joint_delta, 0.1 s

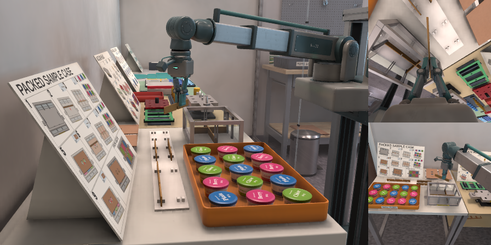R joints -26 96 152 140 -2 -97 -25, 725 314 129, 0 -4 -100, 77 -64 3, 2. Torso joints 650. Camera 832 1409 328, -11 -97 -24, -99 11 0

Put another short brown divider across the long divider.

R471509482482509494745498
